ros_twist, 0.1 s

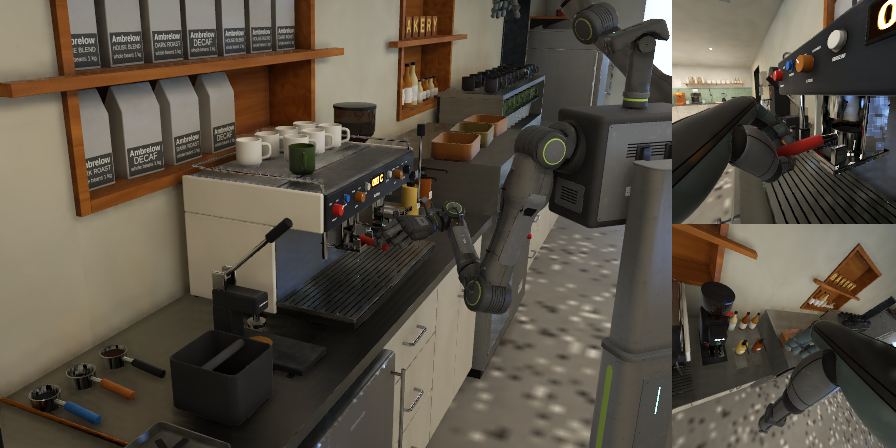R 698 8 883, 0 0 -100, 100 0 0, 114, tips 18 -13 147, 25 124 148, 5 125 149, -15 125 145, -33 123 122. L 397 577 211, 24 73 -63, 55 -64 -53, 15, tips 19 -39 148, 29 -72 149, 8 -71 149, -12 -52 66, -27 -50 61. Camera -1355 1319 892, 90 -31 -31, -32 -95 0

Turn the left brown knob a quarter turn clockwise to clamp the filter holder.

right_twist: {linear: {x: 0.000, y: 0.000, z: 0.000}, angular: {x: 0.00, y: 0.00, z: 0.00}}
right_gripper: {position: 0.114}
right_thumb: {thumb_x: 0.000, thumb_y: 0.000, thumb_z: 0.000}
right_index: {index_x: 0.000, index_y: 0.000, index_z: 0.000}
right_middle: {middle_x: 0.000, middle_y: 0.000, middle_z: 0.000}
right_ring: {ring_x: 0.000, ring_y: 0.000, ring_z: 0.000}
right_little: {little_x: 0.000, little_y: 0.000, little_z: 0.000}
left_twist: {linear: {x: 0.004, y: 0.002, z: 0.003}, angular: {x: 0.00, y: 0.00, z: 0.00}}
left_gripper: {position: 0.001}
left_thumb: {thumb_x: 0.000, thumb_y: 0.000, thumb_z: 0.000}
left_index: {index_x: 0.000, index_y: 0.000, index_z: 0.000}
left_middle: {middle_x: 0.000, middle_y: 0.000, middle_z: 0.000}
left_ring: {ring_x: 0.000, ring_y: 0.000, ring_z: 0.000}
left_little: {little_x: 0.000, little_y: 0.000, little_z: 0.000}
